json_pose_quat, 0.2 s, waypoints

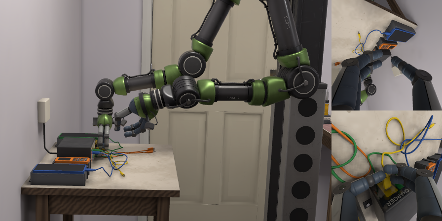R 555 -159 854, -2 56 -83, -3 83 56, 1, tips 0 -11 129, 12 3 130, -12 13 130. L 466 181 1013, 57 -44 -70, 81 45 37, 17, tips 0 17 146, 12 -16 147, -12 -17 147. Base. Camera 393 1727 1347, -4 -98 -17, -100 3 3
{"right": {"position": [0.555, -0.159, 0.854], "rotation": [0.004, 0.018, -0.956, -0.292], "gripper": 0.001, "thumb": [0.000, -0.011, 0.129], "index": [0.012, 0.003, 0.130], "middle": [-0.012, 0.013, 0.130]}, "left": {"position": [0.466, 0.181, 1.013], "rotation": [0.389, 0.523, 0.758, -0.022], "gripper": 0.017, "thumb": [0.000, 0.017, 0.146], "index": [0.012, -0.016, 0.147], "middle": [-0.012, -0.017, 0.147]}, "base": [0.000, 0.000, 0.000]}

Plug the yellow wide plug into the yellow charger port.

{"right": {"position": [0.568, -0.159, 0.859], "rotation": [-0.001, 0.018, -0.956, -0.292], "gripper": 0.000, "thumb": [0.000, -0.007, 0.127], "index": [0.012, 0.002, 0.128], "middle": [-0.012, 0.009, 0.129]}, "left": {"position": [0.467, 0.181, 1.012], "rotation": [0.391, 0.526, 0.755, -0.026], "thumb": [0.000, 0.018, 0.145], "index": [0.012, -0.017, 0.147]}, "base": [0.000, -0.001, 0.000]}
